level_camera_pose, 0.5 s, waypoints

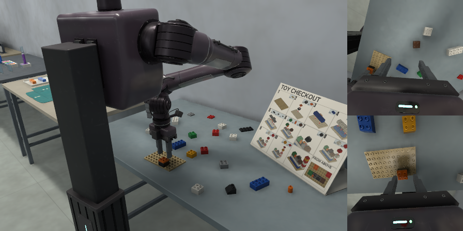R -76 593 1090, 0 100 0, 69 0 -72, 44. L -124 502 1315, 0 100 0, 42 0 91, 76. Base. Camera 658, -3 37 93, 100 7 0
R481648522500600500569500428044 L469625579500600500542500591076 B500500500

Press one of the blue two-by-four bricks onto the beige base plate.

R518646504500600500561500421044 L493649565500600500579500561076
